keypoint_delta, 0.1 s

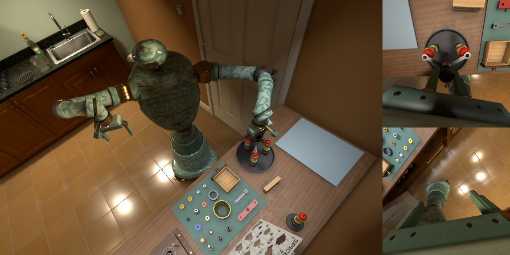R -484 700 509, 0 100 0, -99 0 -17, 110. L 186 910 550, 1 100 1, -91 1 -40, 30. Base. Camera 1980, -15 80 58, 98 19 0

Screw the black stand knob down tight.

R500500500 L500499500501501522499501476 B500500500
